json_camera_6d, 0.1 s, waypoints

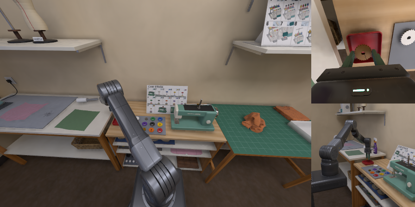R -355 117 994, 0 79 61, 100 4 -5, 53. Base. Camera 776, 0 -79 -62
{"arm": {"position": [-0.355, 0.117, 0.994], "rotation": [0.058, -0.612, 0.789, 0.998, 0.037, -0.045], "gripper": 0.053}, "base": [0.000, 0.000, 0.000]}

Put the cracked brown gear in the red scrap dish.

{"arm": {"position": [-0.355, 0.117, 0.994], "rotation": [0.057, -0.616, 0.785, 0.998, 0.035, -0.045], "gripper": 0.049}, "base": [0.000, 0.000, 0.000]}
